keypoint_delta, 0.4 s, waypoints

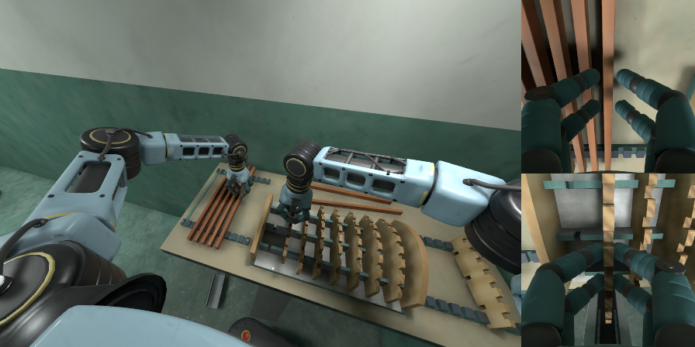R 98 466 289, 2 100 -1, 96 -3 -29, 2, tips 19 -9 130, 19 10 130, -19 10 130, -19 -9 130. L -84 560 463, 1 100 0, 96 -1 -29, 15, tips 19 15 131, 19 -16 131, -19 -16 131, -19 16 131. Base. Camera 618, 0 70 71, 100 0 0

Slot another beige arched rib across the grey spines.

R500506500504500500495500503t500522488i500468478m500468478r500531479 L500500500495500501504500498i500500500m500500500r500500500 B500500500
